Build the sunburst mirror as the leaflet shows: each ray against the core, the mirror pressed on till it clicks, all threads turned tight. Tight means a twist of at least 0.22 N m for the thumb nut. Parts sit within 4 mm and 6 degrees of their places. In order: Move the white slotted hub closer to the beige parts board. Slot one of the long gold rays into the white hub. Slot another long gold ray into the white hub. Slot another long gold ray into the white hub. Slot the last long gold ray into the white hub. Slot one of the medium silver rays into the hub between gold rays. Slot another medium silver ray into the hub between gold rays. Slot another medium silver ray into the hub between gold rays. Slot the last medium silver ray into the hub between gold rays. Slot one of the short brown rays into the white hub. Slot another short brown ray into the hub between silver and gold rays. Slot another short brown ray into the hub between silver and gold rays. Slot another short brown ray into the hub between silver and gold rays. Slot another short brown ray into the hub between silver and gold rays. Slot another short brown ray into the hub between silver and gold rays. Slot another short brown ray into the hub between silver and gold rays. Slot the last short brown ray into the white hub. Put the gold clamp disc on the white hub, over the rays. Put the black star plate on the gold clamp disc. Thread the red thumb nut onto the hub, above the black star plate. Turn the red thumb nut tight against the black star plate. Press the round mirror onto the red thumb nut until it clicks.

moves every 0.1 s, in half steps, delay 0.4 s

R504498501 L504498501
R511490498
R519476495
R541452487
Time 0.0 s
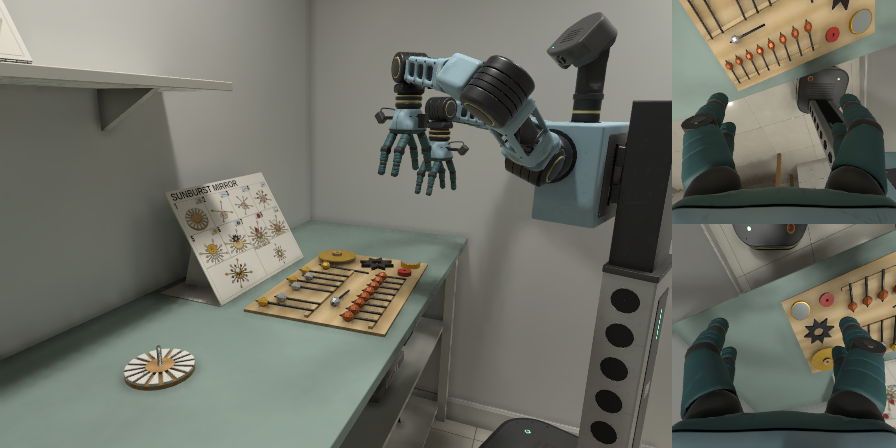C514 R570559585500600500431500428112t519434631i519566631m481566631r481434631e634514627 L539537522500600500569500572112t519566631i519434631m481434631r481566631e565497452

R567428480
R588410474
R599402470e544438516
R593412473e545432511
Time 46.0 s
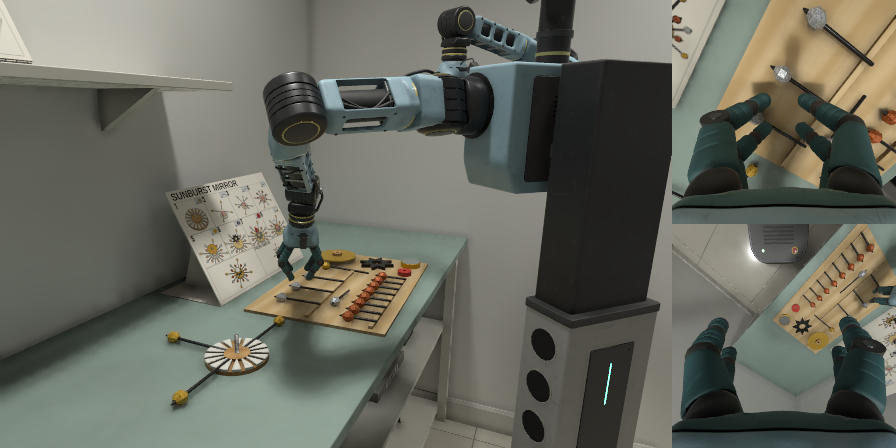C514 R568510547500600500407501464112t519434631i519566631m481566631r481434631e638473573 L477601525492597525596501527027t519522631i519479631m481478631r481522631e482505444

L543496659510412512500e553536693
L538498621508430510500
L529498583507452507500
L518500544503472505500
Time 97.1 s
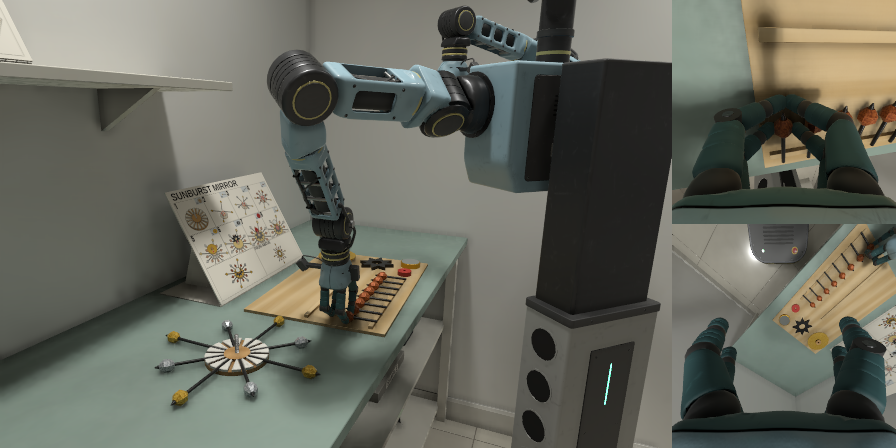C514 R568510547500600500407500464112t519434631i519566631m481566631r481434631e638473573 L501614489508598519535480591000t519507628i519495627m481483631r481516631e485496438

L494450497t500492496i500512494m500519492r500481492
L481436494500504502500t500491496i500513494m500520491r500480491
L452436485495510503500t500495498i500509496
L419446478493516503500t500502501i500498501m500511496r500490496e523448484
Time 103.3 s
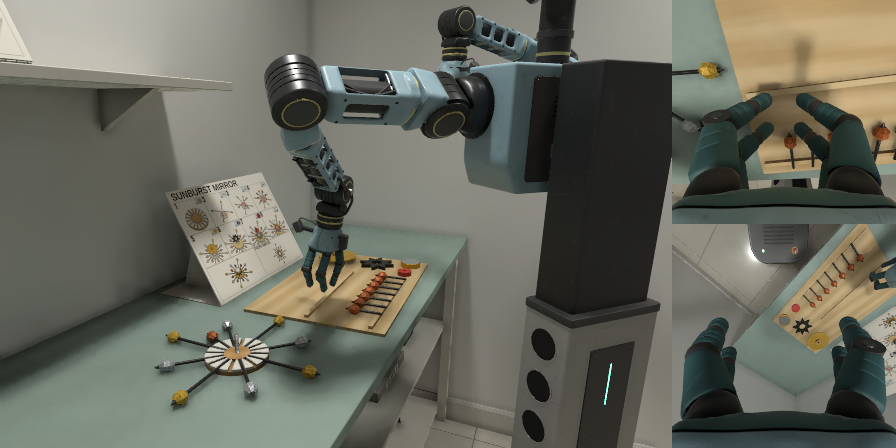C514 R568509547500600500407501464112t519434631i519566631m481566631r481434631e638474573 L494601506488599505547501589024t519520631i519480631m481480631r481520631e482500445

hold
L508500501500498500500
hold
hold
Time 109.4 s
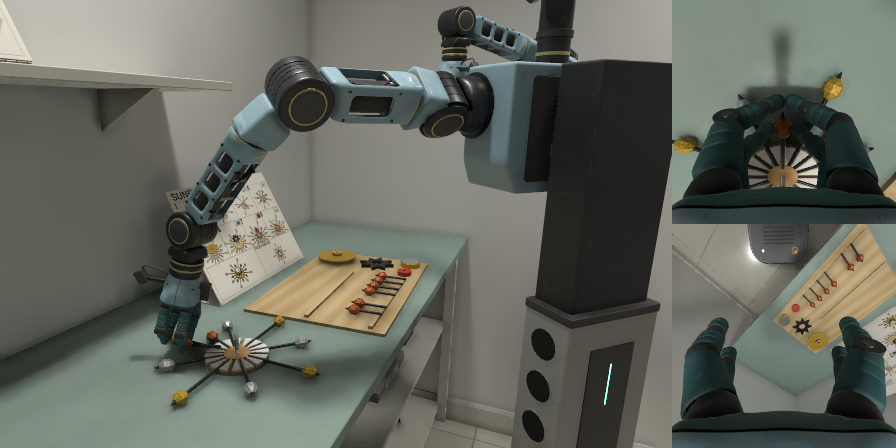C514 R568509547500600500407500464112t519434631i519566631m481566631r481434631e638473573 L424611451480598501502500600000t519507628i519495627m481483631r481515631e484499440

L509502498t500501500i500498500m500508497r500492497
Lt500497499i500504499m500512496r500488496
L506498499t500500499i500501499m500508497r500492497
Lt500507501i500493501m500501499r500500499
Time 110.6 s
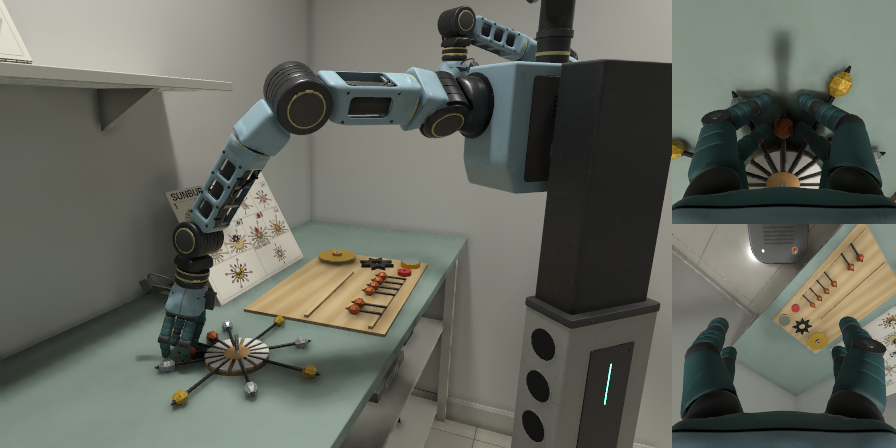C514 R568509547500600500407500464112t519434631i519566631m481566631r481434631e638473573 L425615451478598501502500600026t519521631i519479631m481478631r481522631e483500441

Re498500500 Le503510493
Re500500500 Le507512485
Re500500500 L502498500500500500500e510516480
Le510518480
Re496504499 Le512520478
Re496504501 L502498498e515522476
Le519522473
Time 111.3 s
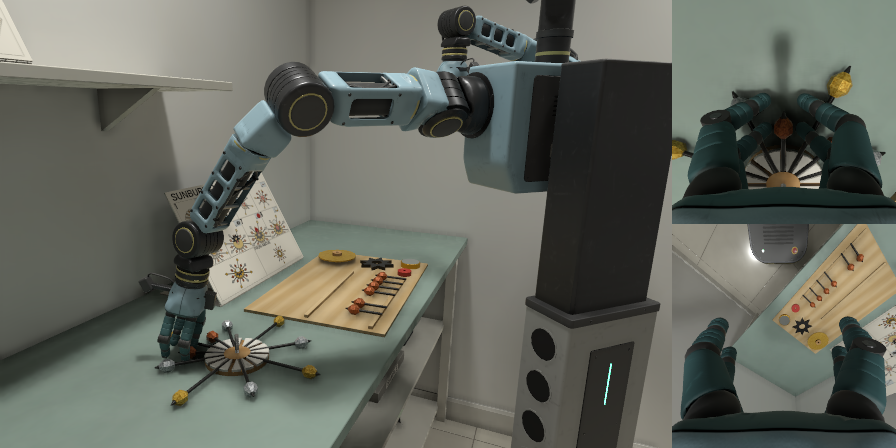C514 R568510547500600500407500464112t519434631i519566631m481566631r481434631e638473573 L425615451478598501502500600027t519521631i519479631m481478631r481522631e484501440

Le517528475
hold
hold
hold
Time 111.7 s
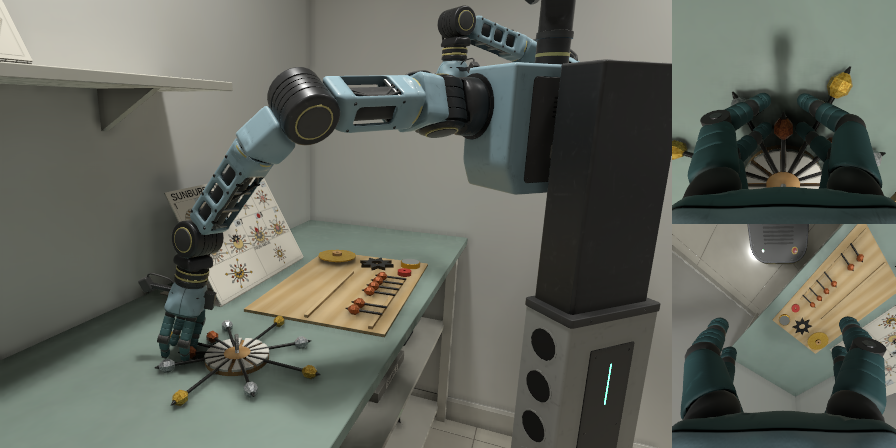C514 R568509547500600500407500464112t519434631i519566631m481566631r481434631e638474573 L425615451479598500502500600027t519521631i519479631m481478631r481522631e486503436

hold
hold
L504484499
L506468501i500501500r500499500
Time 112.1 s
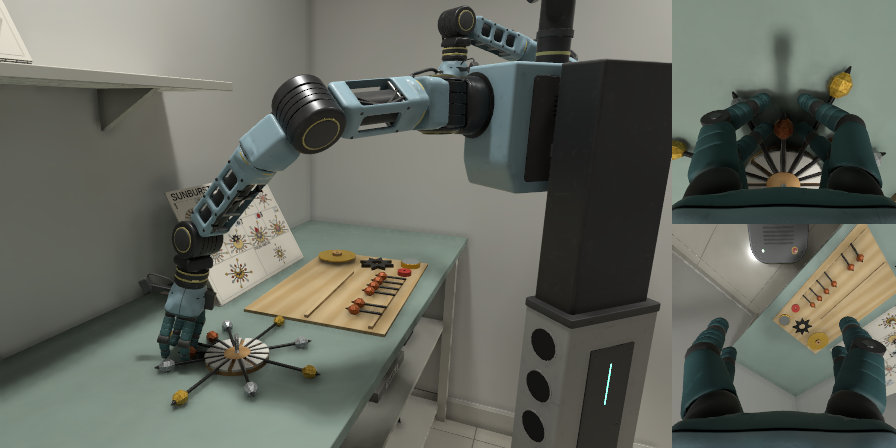C514 R568509547500600500407500464112t519434631i519566631m481566631r481434631e638474573 L425615451479598500502500600027t519521631i519479631m481478631r481522631e488506433

L511446504t500497499i500507498m500506498r500494498e525486464
L520432514502502498500t500501500i500501500m500501500r500499500
L543430533503506496500t500496499i500507498m500507498r500493498
L569438554505508495500t500501501i500499501m500498501r500502501
L599458578505512493500t500497500i500505499m500505499r500495499e531474467
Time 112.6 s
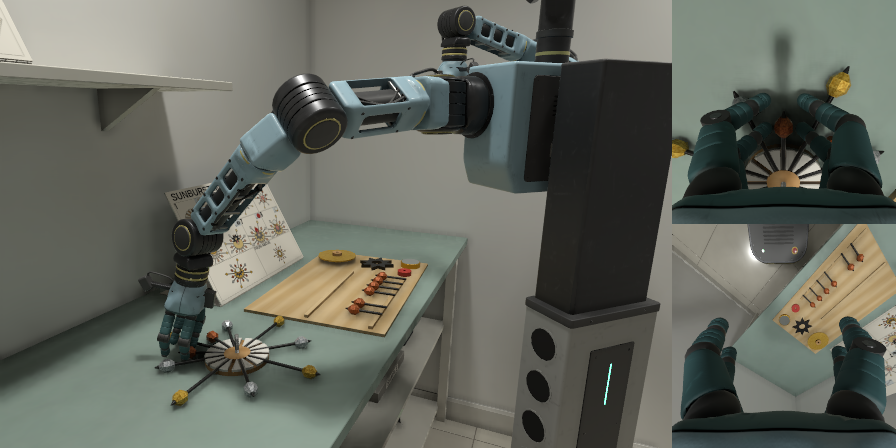C514 R568510547500600500407500464112t519434631i519566631m481566631r481434631e638474573 L425612451479598500502500600026t519521631i519479631m481478631r481522631e490505430

L624476599508514491500t500501501i500496501m500497501r500503501e525482474
L638490612508518489500m500498501e512488488
L647496617510518488500e505494497
Re501494496 L649498618511518486500e493498507
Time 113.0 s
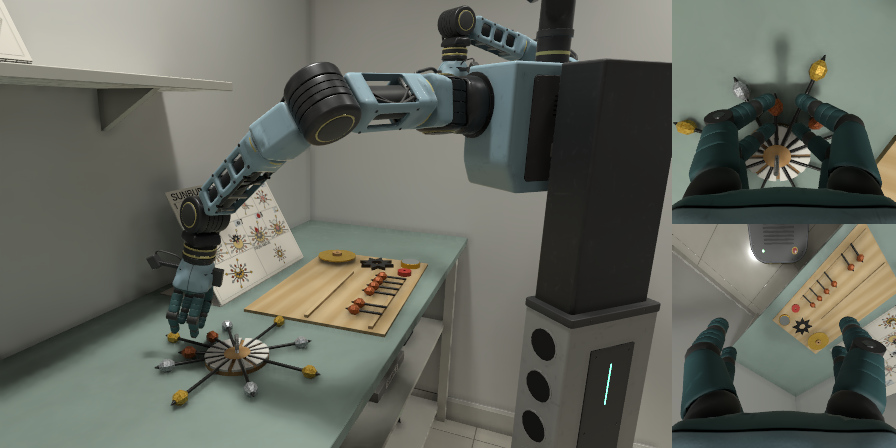C514 R568509547500600500407501464112t519434631i519566631m481566631r481434631e638474573 L430603455480598502505499600019t519519630i519484630m481482630r481517630e494502425

L651500618509518485500e485506513
L652498620509518485500e475512524
L652498620509518485500
L652498620509518485500
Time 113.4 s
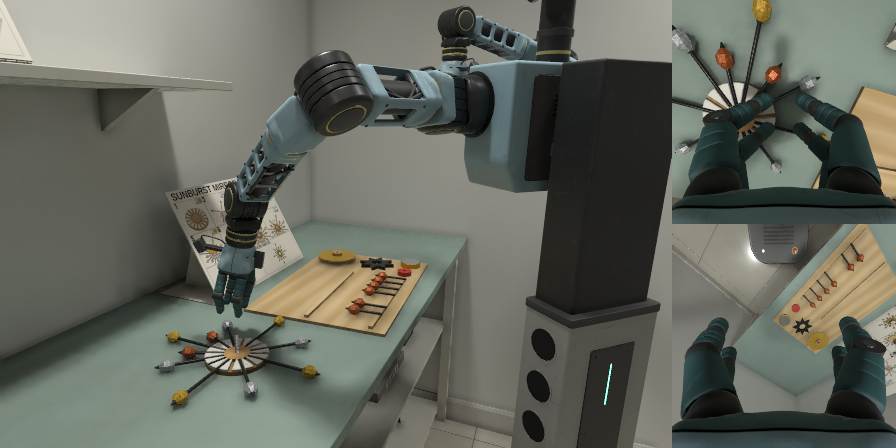C514 R568509547500600500407501464112t519434631i519566631m481566631r481434631e638474573 L450601471484599507513495599023t519520631i519481631m481481631r481519631e498499421

L651498618509518485500
L651500618509518485500
L649500616507518487500
L640504608507518487500
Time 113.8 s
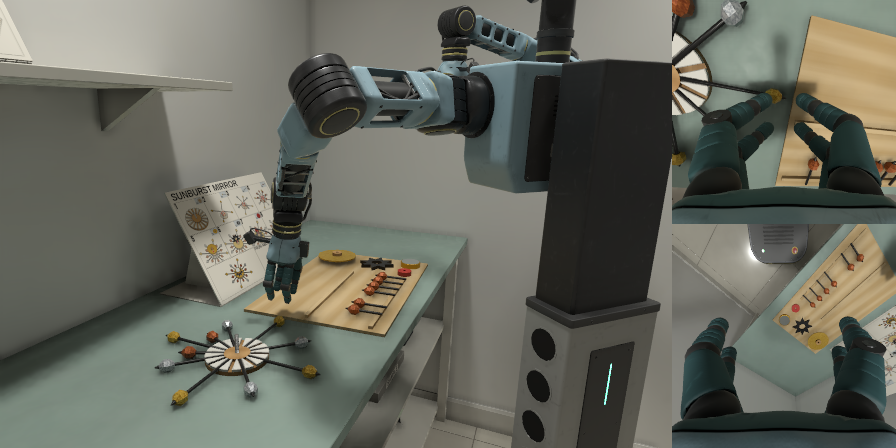C514 R568509547500600500407501464112t519434631i519566631m481566631r481434631e638473573 L473601490492599512521490597024t519520631i519480631m481480631r481520631e495500424

L626508597506516489500
L598510574506512491500
L572510552503508493500
L541506528
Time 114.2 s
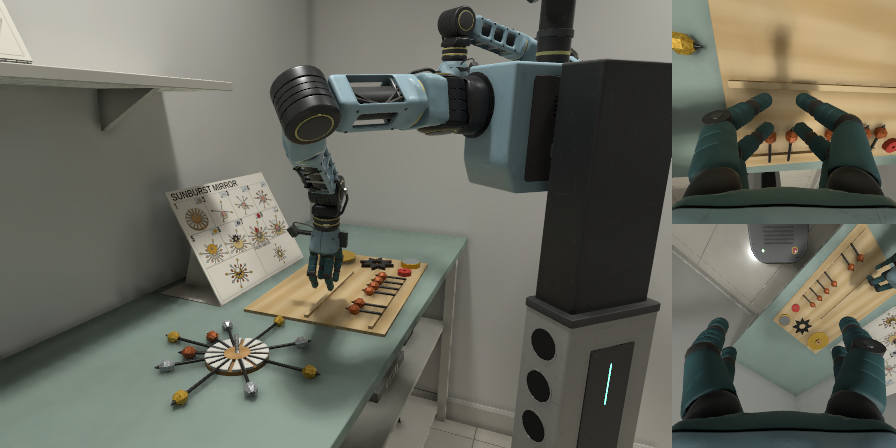C514 R568509547500600500407501464112t519434631i519566631m481566631r481434631e638473573 L496601509500599516530484594024t519520631i519480631m481480631r481520631e485504437

hold
hold
hold
hold
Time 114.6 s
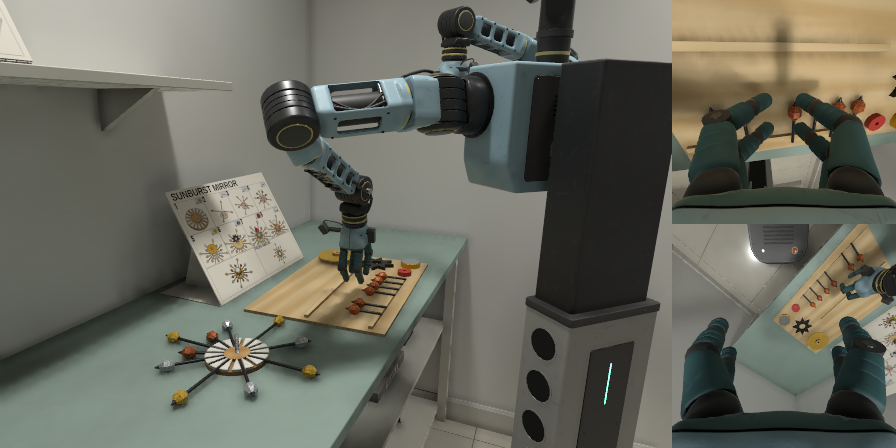C514 R568510547500600500407500464112t519434631i519566631m481566631r481434631e638473573 L513602522506598518535481591024t519520631i519480631m481480631r481520631e479508455

hold
L505518507
L506534511
L507548516e494514554
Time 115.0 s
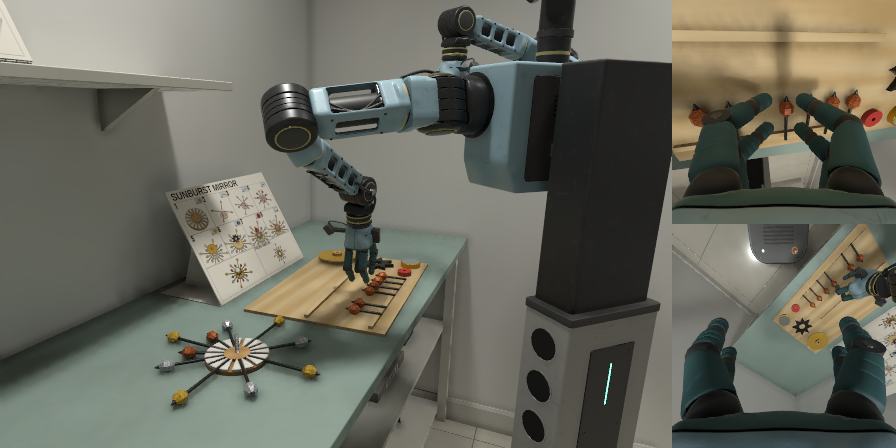C514 R568509547500600500407500464112t519434631i519566631m481566631r481434631e638473573 L515603524508598519536480591024t519520631i519480631m481480631r481520631e478508457

L508550514
L506540511
L505530505
L504518501
L502510500t500495500i500505500m500505500r500496500e502510502
